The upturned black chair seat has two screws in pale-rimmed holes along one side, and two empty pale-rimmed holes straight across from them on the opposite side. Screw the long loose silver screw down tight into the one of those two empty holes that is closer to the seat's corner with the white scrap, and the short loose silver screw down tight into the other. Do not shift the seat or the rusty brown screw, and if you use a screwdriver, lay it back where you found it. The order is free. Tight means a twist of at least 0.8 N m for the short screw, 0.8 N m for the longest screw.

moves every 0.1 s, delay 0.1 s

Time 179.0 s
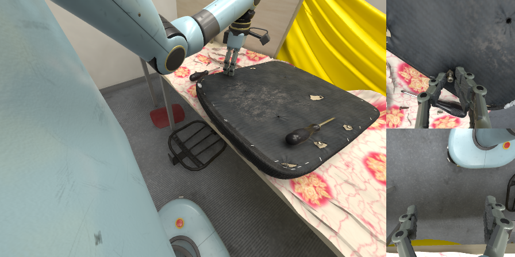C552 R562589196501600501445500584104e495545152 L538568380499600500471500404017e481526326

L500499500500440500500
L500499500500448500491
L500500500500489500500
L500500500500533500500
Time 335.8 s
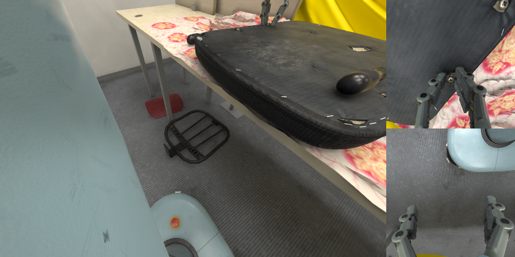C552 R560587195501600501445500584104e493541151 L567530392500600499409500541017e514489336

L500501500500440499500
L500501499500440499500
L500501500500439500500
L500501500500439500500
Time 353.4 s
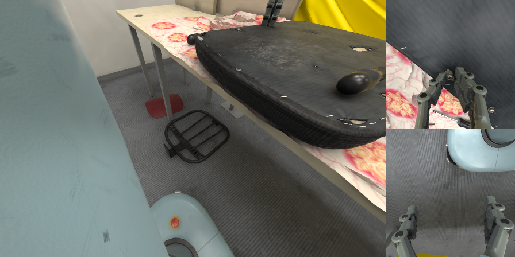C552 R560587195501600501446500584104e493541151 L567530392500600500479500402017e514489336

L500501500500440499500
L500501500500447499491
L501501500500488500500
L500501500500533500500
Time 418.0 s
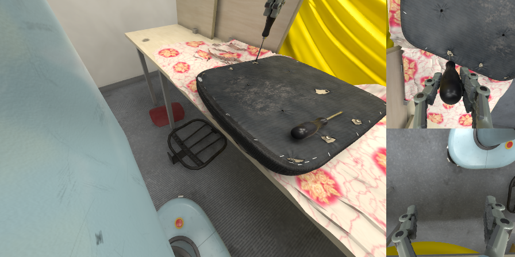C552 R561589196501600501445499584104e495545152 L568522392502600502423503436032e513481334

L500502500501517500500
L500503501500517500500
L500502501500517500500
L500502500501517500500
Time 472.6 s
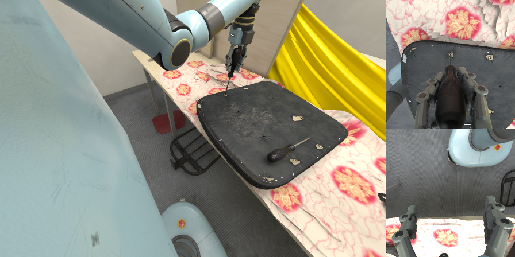C552 R562589196501600501445500584104e496546153 L540565380499600499590502543023e484524327

hold
hold
L500500500500500499490
hold
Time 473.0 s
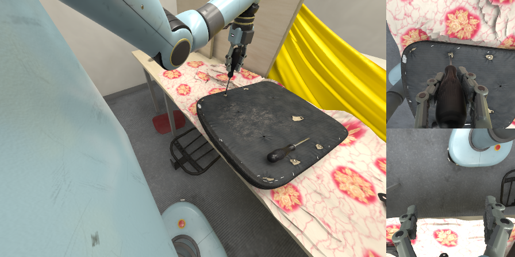C552 R562589196501600501445500584104e496546153 L540565380499600499591502542023e484524327

hold
hold
L501500499501500500500
hold
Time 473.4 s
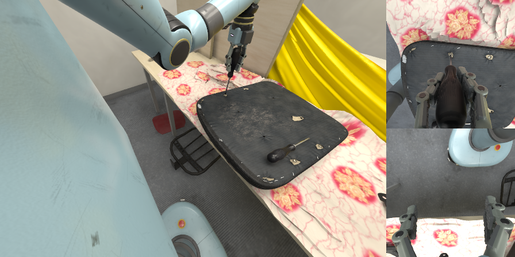C552 R562589196501600501445500584104e496546153 L540565380499600498591501542022e484524327

hold
hold
L500500500500502499500
L499501500500506499500
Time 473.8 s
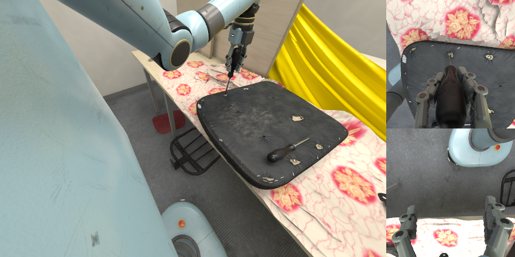C552 R562589196501600501445500584104e496546153 L540565380499600499591501542022e484524327

L501501499500511500500
L501501501499514500500
L501501501499514500500
L500501500500511500500
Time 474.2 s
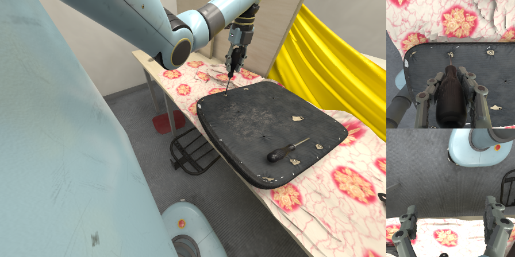C552 R562589196501600501445500584104e496546153 L540565380499600498596502528023e484523327

L500501499501508500500
L499500500500507499500
L499500500500507499500
L501501500500506500500
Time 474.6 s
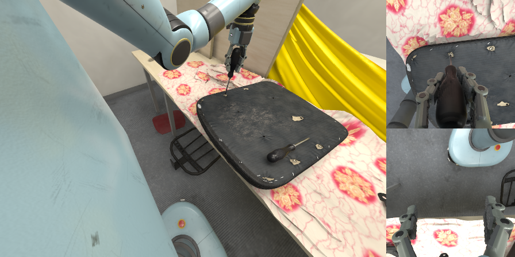C552 R562589196501600501445500584104e496546153 L540565380499600498598501520022e484524327

L501501500500506500500
L501501500500506500500
L499501500500506499500
L499501500500506499500
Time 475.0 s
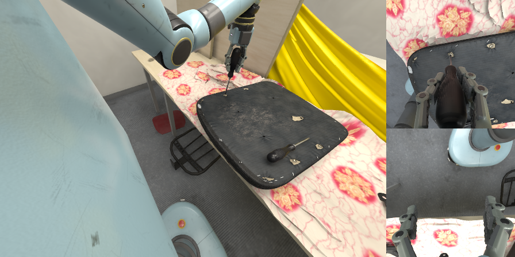C552 R562589196501600501445500584104e496546153 L540565380498600498599502514022e484523327

L501501500500506500500
L501500500500506500500
L501500500500506500500
hold
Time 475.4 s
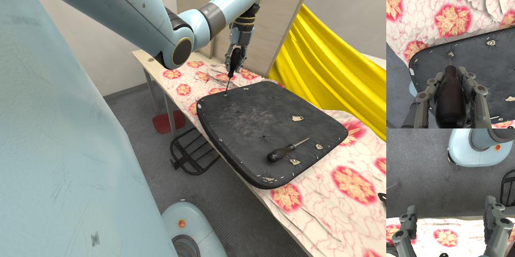C552 R562589196501600501445500584104e496546153 L540565380498600498600503507022e485523327

hold
L500501500501502499510
hold
L499500501500500499500
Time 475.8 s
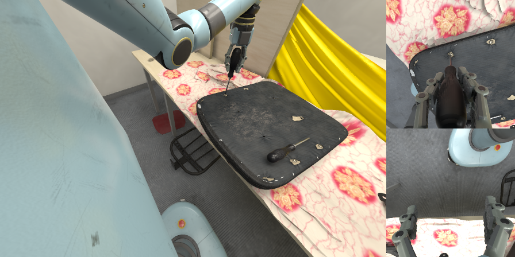C552 R562589196501600501445500584104e496546153 L540565379498600498600502505033e485524327

L500499501500491500500
L501499500501478500500
L503500499501470501490
L501500501500468501500
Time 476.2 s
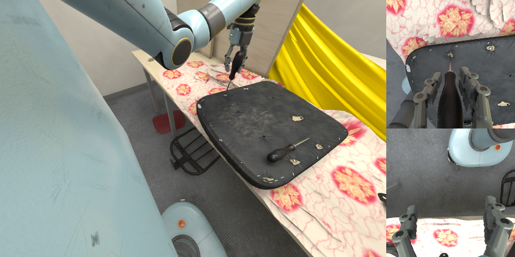C552 R562589196501600501445500584104e496546153 L540565380498600498595502532033e485523327

L501500502500468501500
L501500501501468501500
L502500500501468501500
L500500500501468500500
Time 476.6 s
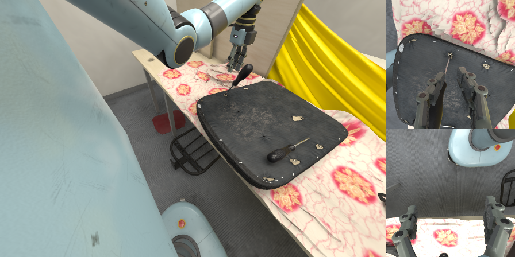C552 R562589196501600501445500584104e496546153 L541566380497600498569503572023e486523327

L500500501501468500500
L500500501501468501500
L501500502500467501500
L501500502500467501500
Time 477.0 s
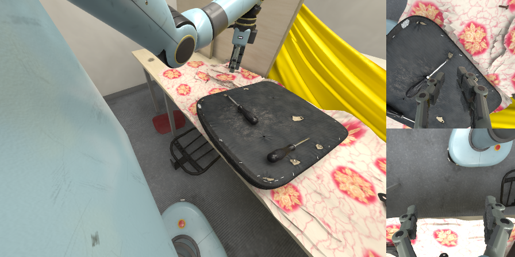C552 R562589196501600501445500584104e496546153 L541566381497600498528502596023e487522327

L500499502501468501500
L500499502501469501500
L499500500501478500500
L500500500500490500500
